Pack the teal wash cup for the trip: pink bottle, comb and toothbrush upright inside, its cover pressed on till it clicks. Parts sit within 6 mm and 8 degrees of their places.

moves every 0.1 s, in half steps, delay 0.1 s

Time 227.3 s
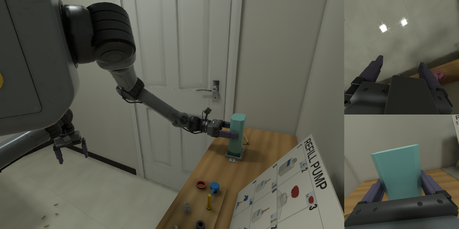C521 R572595418587500450450500413085e455540427 L380620416500600500593500538094e354578331

R499500502502500501510
hold
hold
hold
hold
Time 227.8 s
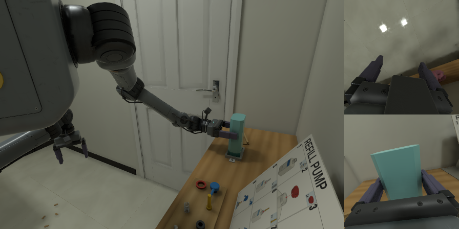C521 R572595418587501450450501413094e454540427 L380620416500600500593500538094e354578331

hold
R500500500
R492500505
R481500512
R459500523
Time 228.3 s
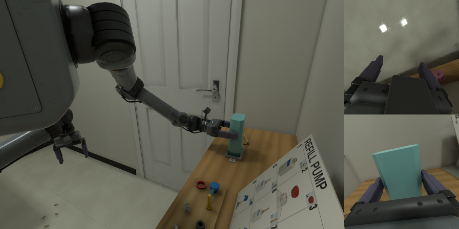C521 R570595419587501450450501413094e454540428 L380620416500600500593500538094e354578331

R441500532
R435494538
R435488538
R451488529
R470492517
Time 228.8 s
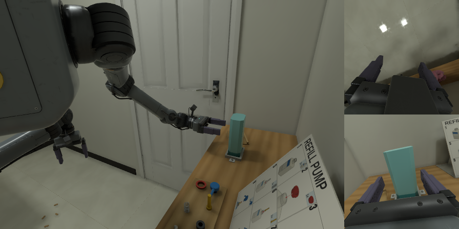C521 R554593429587501450450501413094e443535428 L380620416500600500593500538094e354578331

R487496506
R497498501
hold
hold
hold
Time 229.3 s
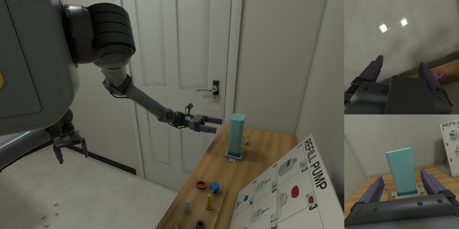C521 R552593430587501450450501413094e442534428 L380620416500600500593500538094e354578331

hold
hold
hold
hold
hold
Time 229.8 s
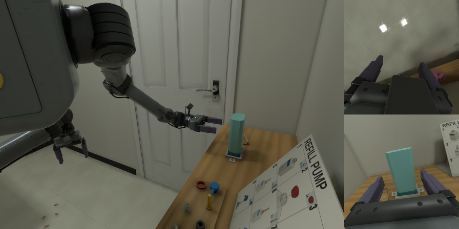C521 R552593430587501450450501413094e442534428 L380620416500600500593500538094e354578331

done
